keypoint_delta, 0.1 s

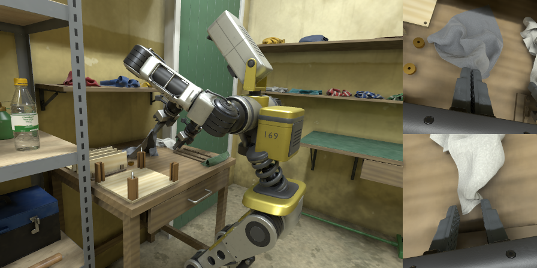R -116 361 1244, -52 76 38, 59 0 81, 30. L -201 228 1061, -55 74 39, 59 0 81, 2. Base. Camera 1182, 1 22 98, 100 -6 0

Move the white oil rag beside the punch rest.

R501497500500500499500500499 L500500500497500496503500504 B500500500
